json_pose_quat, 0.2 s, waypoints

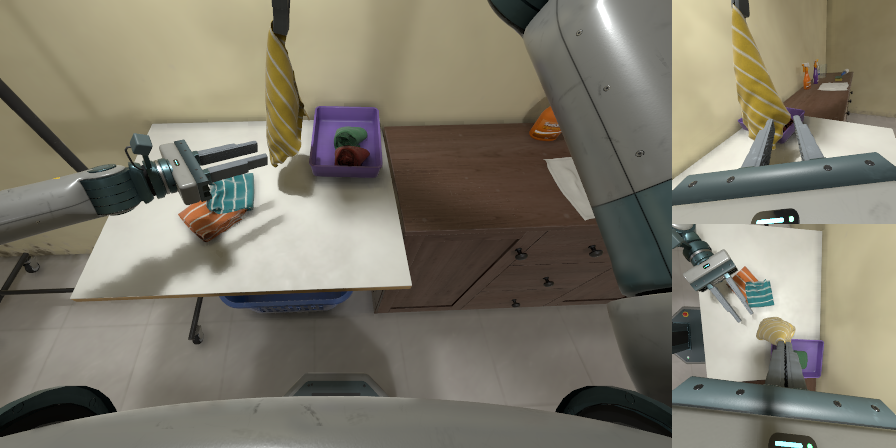R 703 98 1209, 12 16 -98, 99 -12 10, 2. L 593 168 1010, 55 -81 -20, -83 -56 0, 36. Base. Head 0 56. Camera 127 3 1443, 56 0 -83, 0 -100 0
{"right": {"position": [0.703, 0.098, 1.209], "rotation": [0.021, -0.741, -0.664, -0.099], "gripper": 0.002}, "left": {"position": [0.593, 0.168, 1.010], "rotation": [0.293, 0.685, -0.363, 0.559], "gripper": 0.036}, "base": [0.000, 0.000, 0.000], "head": [0.000, 0.977]}

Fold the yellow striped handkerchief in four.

{"right": {"position": [0.703, 0.098, 1.208], "rotation": [0.023, -0.744, -0.660, -0.100], "gripper": 0.000}, "left": {"position": [0.593, 0.169, 1.010], "rotation": [0.293, 0.687, -0.361, 0.559]}, "head": [0.003, 0.975]}
